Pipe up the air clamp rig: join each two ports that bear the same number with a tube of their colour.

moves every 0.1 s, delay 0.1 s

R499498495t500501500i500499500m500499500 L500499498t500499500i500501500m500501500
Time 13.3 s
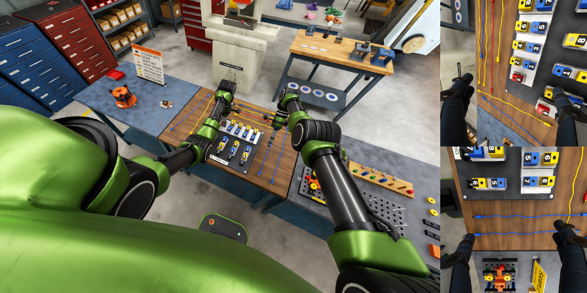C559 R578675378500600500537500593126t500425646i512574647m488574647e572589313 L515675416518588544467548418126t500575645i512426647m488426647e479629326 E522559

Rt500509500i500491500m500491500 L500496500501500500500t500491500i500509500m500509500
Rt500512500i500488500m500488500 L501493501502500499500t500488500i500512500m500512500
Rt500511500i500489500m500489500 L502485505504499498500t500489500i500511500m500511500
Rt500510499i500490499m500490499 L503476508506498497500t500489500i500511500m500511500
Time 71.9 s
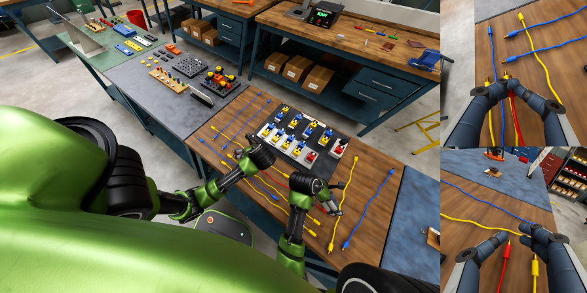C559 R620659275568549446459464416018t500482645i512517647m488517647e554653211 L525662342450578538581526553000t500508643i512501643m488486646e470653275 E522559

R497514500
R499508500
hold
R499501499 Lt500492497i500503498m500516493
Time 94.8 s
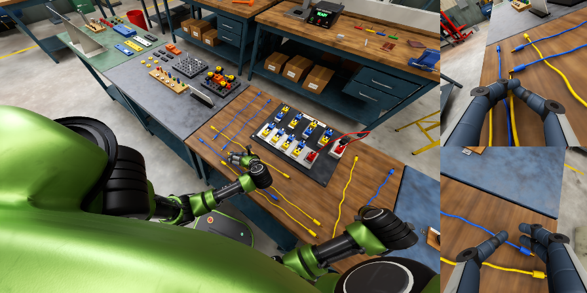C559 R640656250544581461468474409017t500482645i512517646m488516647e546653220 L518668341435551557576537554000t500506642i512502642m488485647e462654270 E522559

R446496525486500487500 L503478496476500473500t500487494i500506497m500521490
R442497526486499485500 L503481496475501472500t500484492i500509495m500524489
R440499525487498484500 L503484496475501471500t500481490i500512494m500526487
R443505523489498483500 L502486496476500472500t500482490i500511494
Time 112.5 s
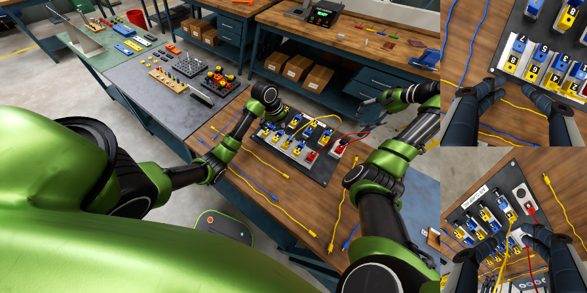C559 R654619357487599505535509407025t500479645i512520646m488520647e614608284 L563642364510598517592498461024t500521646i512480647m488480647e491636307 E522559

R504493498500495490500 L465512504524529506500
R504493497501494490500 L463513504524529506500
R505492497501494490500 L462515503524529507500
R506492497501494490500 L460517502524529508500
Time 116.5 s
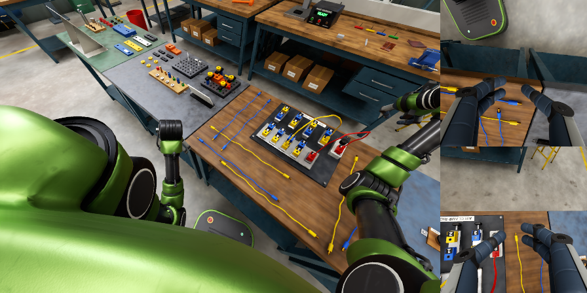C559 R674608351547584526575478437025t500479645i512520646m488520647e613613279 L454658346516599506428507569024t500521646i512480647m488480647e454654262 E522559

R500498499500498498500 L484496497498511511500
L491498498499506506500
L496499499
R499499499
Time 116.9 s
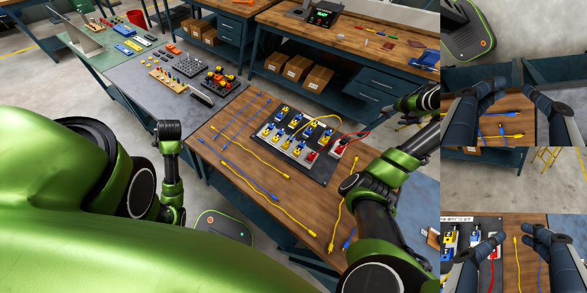C559 R674608350549583528576476439025t500479645i512520646m488520647e613614279 L447656345501600502440499580024t500521646i512480647m488480647e455654262 E522559

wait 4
L500501499
hold
hold
hold
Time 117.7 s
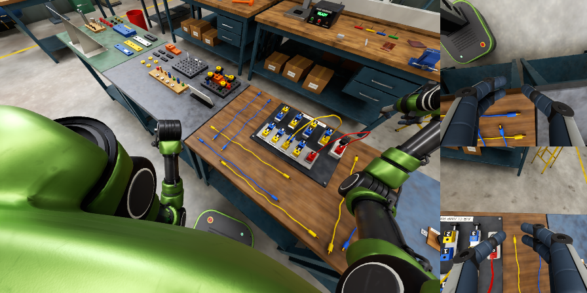C559 R675608350549583528576476439025t500479645i512520646m488520647e613614279 L447656345501600502440499580024t500521646i512480647m488480647e454654262 E522559

B500499500
B497493497
B491482491
B485468484
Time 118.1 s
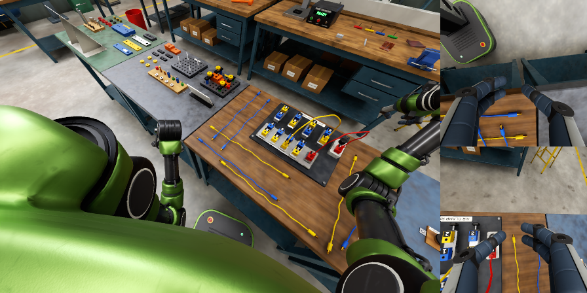C559 R675608350549583527575475439025t500479645i512520646m488520647e614614279 L448657345501600502440499580024t500521646i512480647m488480647e455654261 E522559

B480457478
B475449474
B473445472
B473444472
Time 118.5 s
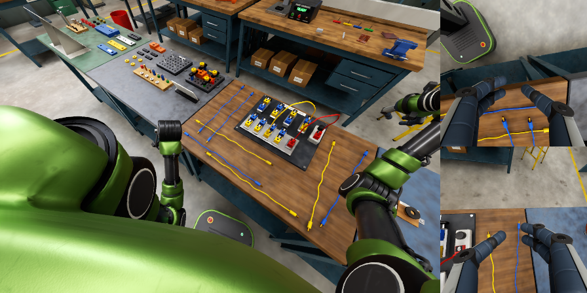C559 R675608350549583528575476439025t500479645i512520646m488520647e611614282 L448656344501600502440499580024t500521646i512480647m488480647e452654263 E522559

B475448474
B478455477
B483465482
B489476488
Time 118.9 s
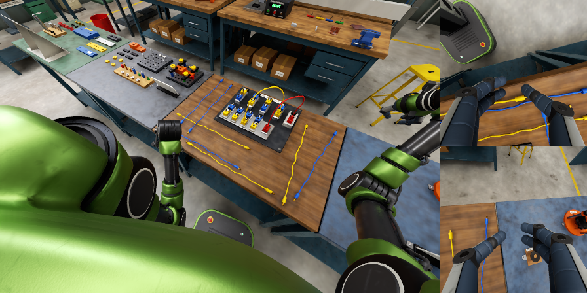C559 R674608351548583528576476439025t500479645i512520646m488520647e610614283 L447656346500600502440498580024t500521646i512480647m488480647e452654264 E522559

B495489494
L497501502
hold
hold
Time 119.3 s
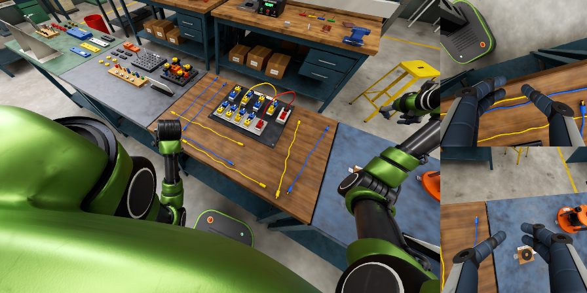C559 R674608351548583528576476439025t500479645i512520646m488520647e612614281 L446656346500600502440498580024t500521646i512480647m488480647e453654263 E522559

hold
hold
hold
hold
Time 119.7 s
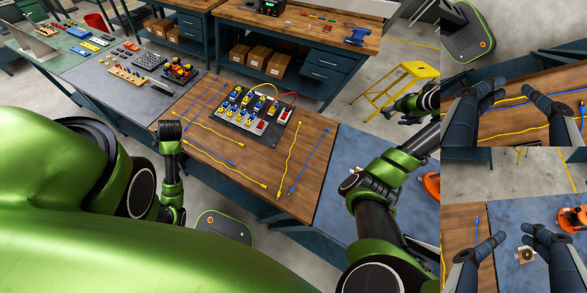C559 R674608350549583528576476439025t500479645i512520646m488520647e613614279 L447656345501600502440499580024t500521646i512480647m488480647e454654262 E522559

hold
hold
hold
hold
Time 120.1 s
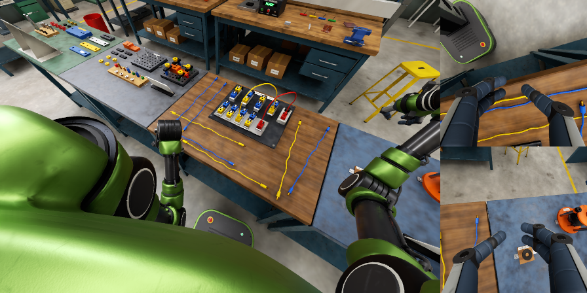C559 R675608350549583528576476439025t500479645i512520646m488520647e613614279 L448657345501600502440499580024t500521646i512480647m488480647e455654262 E522559

hold
L499500506497500502500t500497499i500503499m500503499
L499501515492500504500t500486495i500511496m500511496
L500502532485500508500t500495499i500504499m500504499
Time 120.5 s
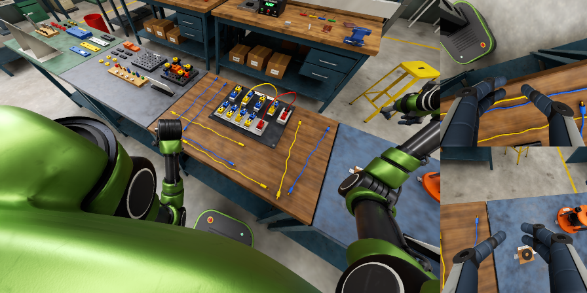C559 R674608350549583528576476439025t500479645i512520646m488520647e613614279 L447657346500600501440499580021t500520645i512481646m488481646e454654263 E522559

L501503548479500511500t500485494i500512496m500512496
L502501562474499514500t500505503i500497502m500497502
L503499569471499516500m500496502
L504497570469500516500
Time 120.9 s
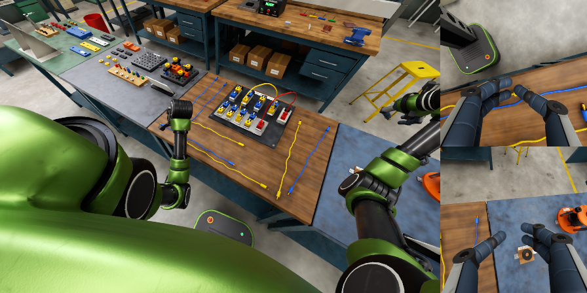C559 R675608350549583528576476439025t500479645i512520646m488520647e613614279 L447658361487596476439511579006t500511643i512488645m488488645e457652286 E522559

L504497567469500516500t500504501
L504499560470500516500
L503501552471500516500
L503506540473501515500
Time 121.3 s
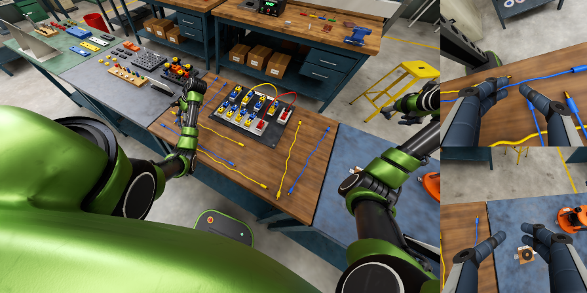C559 R674608350549583528576476439025t500479645i512520646m488520647e613614278 L448657380473581448436525572017t500518646i512484646m488484646e462639317 E522559

L502512529476501513500
L501518517482501510500
L500521508488501507500
L499520503
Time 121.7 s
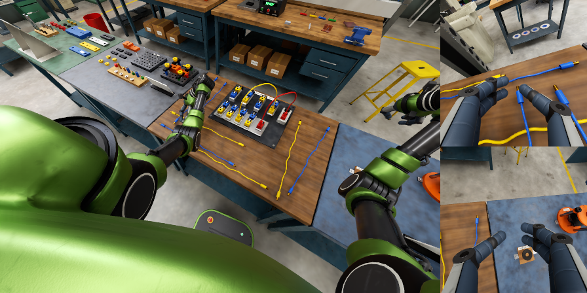C559 R674608350549583528576476439025t500479645i512520646m488520647e613614278 L449660392461555426431535563017t500518645i512484647m488484647e467623335 E522559

L499515500
L499509499500500500500
hold
hold
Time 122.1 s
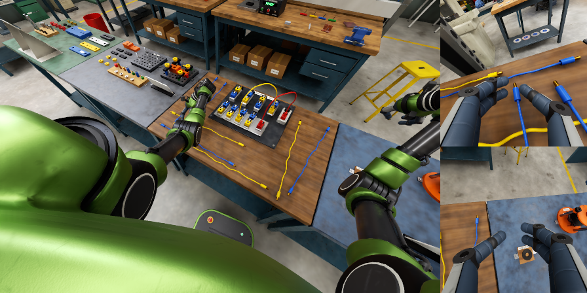C559 R674608350549583528576476439025t500479645i512520646m488520647e613614278 L449665392459552425430536562017t500518645i512484647m488484647e468619339 E522559

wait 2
L499502497500501500500t500499500i500501500m500501500
L499506496500502500500
L499511495500503500500
L499514495
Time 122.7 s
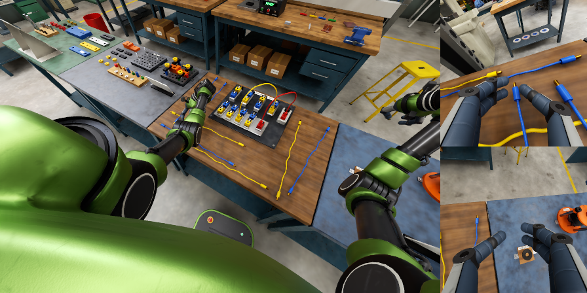C559 R674608350549583528576476439025t500479645i512520646m488520647e613614278 L449666392459552425431536562016t500517645i512484647m488484647e468620338 E522559

L499514496500502500500
L499513498
L500511498
L500510499
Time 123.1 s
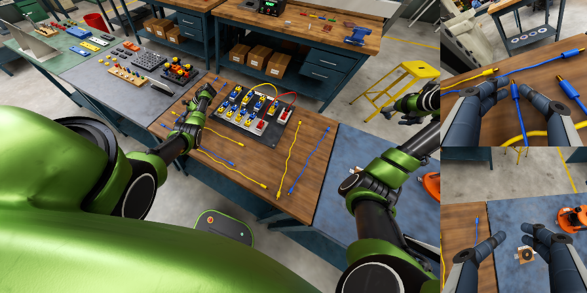C559 R674608350549583528576476439025t500479645i512520646m488520647e613614278 L449671391457551426432536564015t500517645i512485646m488484646e468621337 E522559

L499508499
L499506499
L499505498500500499500
Lt500502501
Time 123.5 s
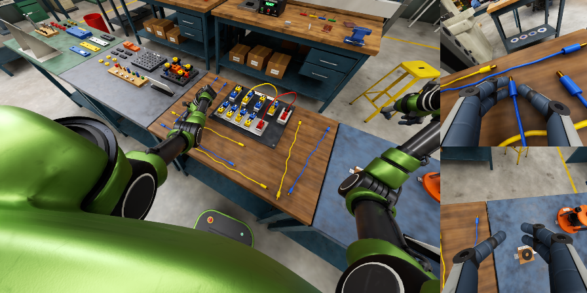C559 R674608350549583528576476439025t500479645i512520646m488520647e613614279 L449673392457551426432536565013t500515645i512485646m488484646e468620338 E522559

Lt500503501
hold
Lt500504501
Lt500505502
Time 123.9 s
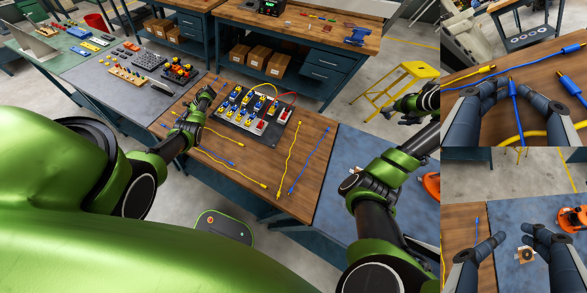C559 R674608350549583528576476439025t500479645i512520646m488520647e613614279 L449673392457551426432536565013t500515644i512485646m488484646e469619339 E522559

Lt500498501i500505500m500505500
L500502498
Lt500497501i500505500m500505500
Lt500502501i500505500m500500499
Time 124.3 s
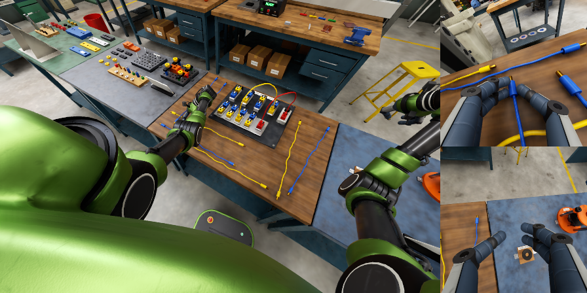C559 R674608350549583528576476439025t500479645i512520646m488520647e613614279 L449673392456551426433536565008t500513645i512488647m488487647e469619339 E522559

Li500505500m500500499
Li500505500
L500502497t500495498i500504498m500505498
Lt500483492i500512494m500515495
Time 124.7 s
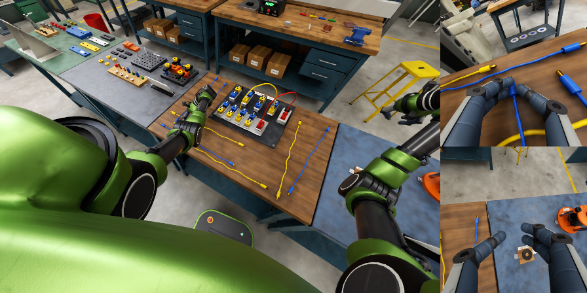C559 R674608350549583528576476439025t500479645i512520646m488520647e613614279 L449673392457551426433536565006t500513645i512492647m488486647e468619338 E522559

L500500497t500472484i500519488m500523489
L499495498t500472482i500519488m500527486
L500488499502500499500t500475484i500515491m500529485
L500479501506499497500t500479488i500512494m500528486
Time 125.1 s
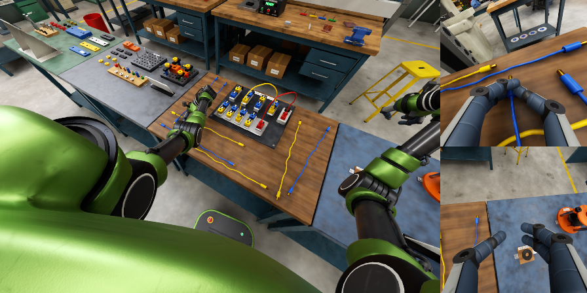C559 R674608350549583528576476439025t500479645i512520646m488520647e613614278 L449673391457552426433537564000t500506642i512502642m488485647e468620338 E522559

L502473503512498493500t500485492i500508496m500524488
L503471505519497489500t500490496i500503498m500520491
L504473506525497485500t500494498i500501500m500517493
L504477505529498483500
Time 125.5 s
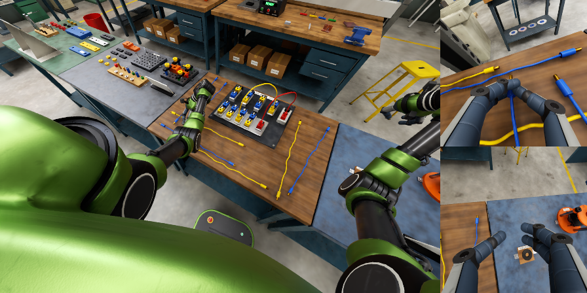C559 R674608350549583528576476439025t500479645i512520646m488520647e613614278 L449667392460559430434534567000t500506642i512502642m488485647e467625333 E522559

L504481504531499482500t500489495i500504498m500519492
L503484502532499482500
L503486501532500483500
L502489500531500484500t500492496i500502499m500516493
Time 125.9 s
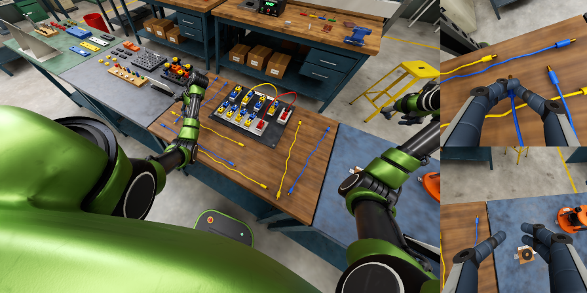C559 R674608350549583528576476439025t500479645i512520646m488520647e613614278 L452660395478588458438521576000t500508643i512501643m488486647e463634324 E522559

L501491499527500486500
L501493499521500489500m500517493
L500495498513500493500
L500497499507500496500
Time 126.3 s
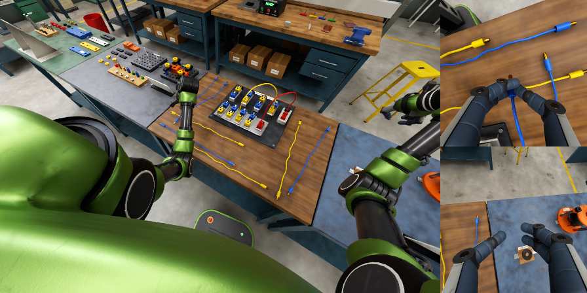C559 R674608350549583528576476439025t500479645i512520646m488520647e613614279 L453658396492599485440507580000t500508643i512501643m488486647e459642313 E522559

hold
hold
hold
hold
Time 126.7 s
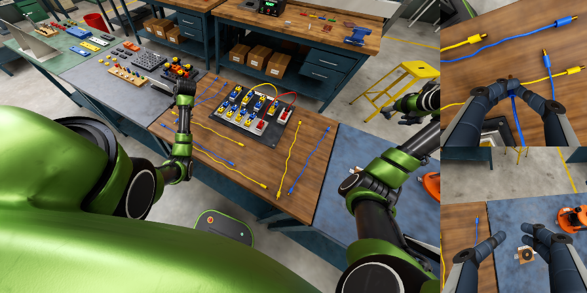C559 R674608350549583528576476439025t500479645i512520646m488520647e613614279 L453657396497600494441503580000t500508643i512501643m488486647e458643310 E522559

L501500499
L504500498 B501501502
L508500498500501500500 B501503504
L512500497 B502505506
L516500497500502500500 B502507508
L520500496500502500500 B503509510
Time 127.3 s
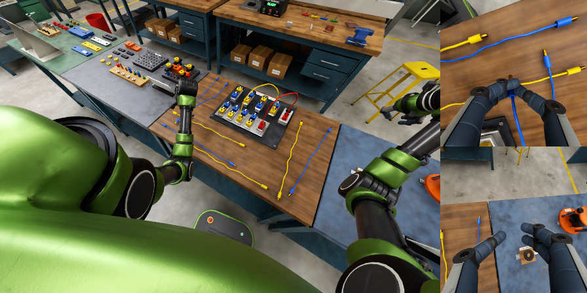C559 R674608350549583528576476439025t500479645i512520646m488520647e613614279 L455657396497600494441503581000t500508643i512501643m488486647e459643310 E522559

L524500495500503500500 B503510512
L528499494500504500500 B504511514
L532499493500504499500t500492497m500518492 B505512515
L536499492500504499500 B505513516
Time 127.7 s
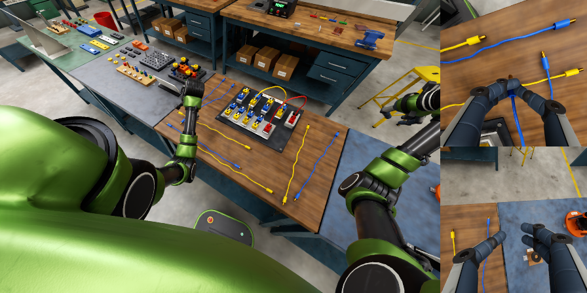C559 R674608350549583528576476439025t500479645i512520646m488520647e613614279 L463657395496600494444503583000t500508643i512501643m488486647e462644309 E522559

L538500491500504499500 B505514517
L540500490500505500500 B505515518
L541499489500505500500 B505515519
L542499488500505500500 B505516520
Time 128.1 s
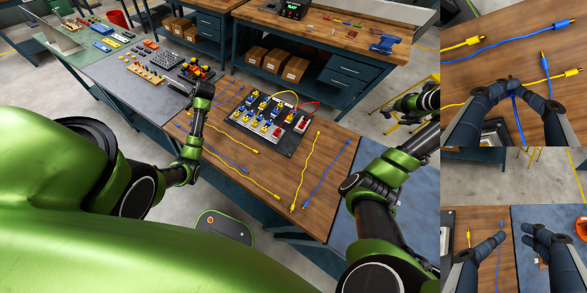C559 R674608350549583528576476439025t500479645i512520646m488520647e612614280 L474657392496600494447503585000t500509644i512501643m488487647e465644308 E522559

L543499487500505499500 B506516520
L543499487500505499500 B506516519
L542500487500505499500 B506515519
L541499486500505500500 B505515519
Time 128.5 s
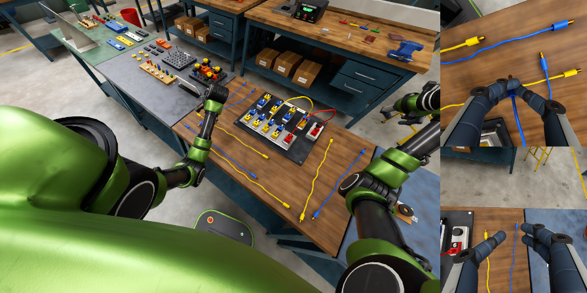C559 R674608350549583528576476439025t500479645i512520646m488520647e613614279 L490657388496600495453503588000t500509644i512501643m488487647e471644306 E522559

L539499485500504500500 B505515518
L537499485500504500500 B505514516
L534500486500504500500 B505513515
L532500487499504499500 B504511515
